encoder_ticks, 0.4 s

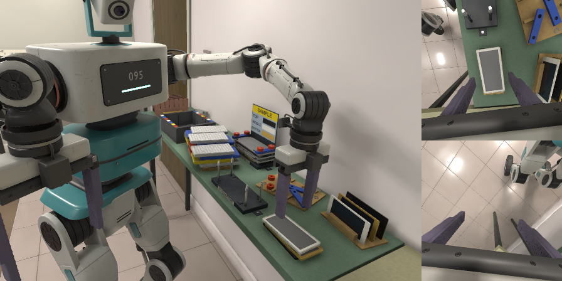R joints 100 85 -86 134 -79 100 -130, 299 -336 176, 0 0 -100, 0 100 0, 128. L joints 99 14 -111 66 106 -78 19, 562 95 95, 0 0 -100, 49 87 0, 78. Torso joints 345. Base. Camera 681 -514 500, -48 80 -37, 85 52 2
3190,3018,1075,3573,1151,3186,567,128,3180,2213,791,2799,3255,1165,2259,78,345,0,0,2048

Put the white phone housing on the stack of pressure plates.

3190,3018,1075,3572,1152,3186,567,128,3156,2212,786,2799,3239,1185,2263,78,345,0,0,2048
